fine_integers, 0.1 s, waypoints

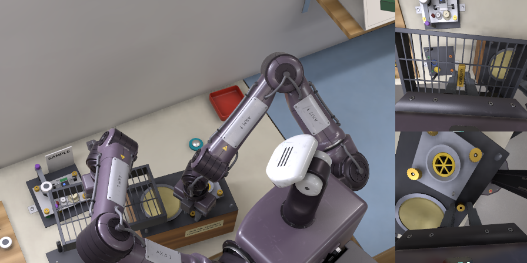R 335 35 152, -1 0 -100, -98 -19 1, 25. L 485 216 245, 0 0 -100, -41 -91 0, 14. Base. Camera -234 713 1802, 38 -44 -82, -69 -72 7
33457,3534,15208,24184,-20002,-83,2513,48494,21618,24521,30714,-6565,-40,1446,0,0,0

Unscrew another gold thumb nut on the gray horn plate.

33572,3358,18353,24194,-19969,7,2513,48501,21634,24648,30731,-6397,-110,0,4,-6,1
